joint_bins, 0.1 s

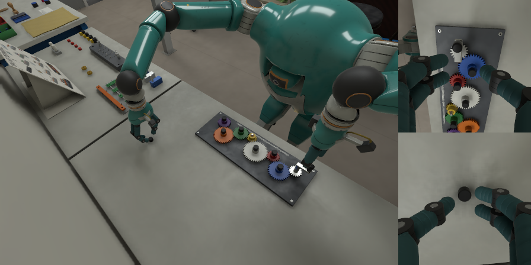R joints 127 55 -101 70 109 -74 31, 651 -196 38, 7 1 -100, 99 12 7, 23, tips 0 -20 146, 12 20 147, -12 19 147. L joints 148 97 -101 130 -66 89 66, 383 267 146, -1 0 -100, 99 11 -1, 35, tips 0 26 145, 12 -27 146, -12 -25 146. Torso joints 353. Base. Camera 747 326 639, -32 -52 -79, -77 62 -10

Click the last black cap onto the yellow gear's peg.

125 127 128 128 127 130 128 45 128 128 128 128 128 128 128 128 128 128 128 128 128 128 128 128 72 128 128 128 128 128 128 128 128 128 128 128 128 128
